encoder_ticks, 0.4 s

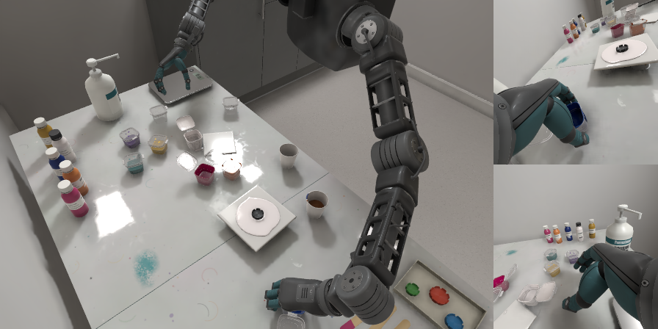R joints 57 67 -73 127 -138 40 -85, 504 -127 128, 8 65 -75, 99 -12 0, 66, tips 15 6 125, 21 87 126, 4 87 125, -13 87 122. L joints 31 57 -3 46 85 -87 -70, 495 633 30, -9 -12 -99, -79 62 0, 65, tips 15 -7 125, 21 -87 125, 4 -88 125, -12 -88 122. Torso joints 337. Base. Camera 720 836 787, -31 -60 -74, -89 45 0
2693,2808,1223,3488,472,2506,1076,66,15,6,125,21,87,126,4,87,125,-13,87,122,2404,2693,2012,2577,3020,1062,1255,65,15,-7,125,21,-87,125,4,-88,125,-12,-88,122,337,0,0,2048

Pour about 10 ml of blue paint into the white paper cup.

2693,2808,1223,3488,472,2506,1076,66,15,6,125,21,87,126,4,88,125,-13,88,122,2405,2693,2012,2576,3020,1062,1254,60,15,-10,125,21,-82,125,4,-83,125,-12,-83,122,337,0,0,2048
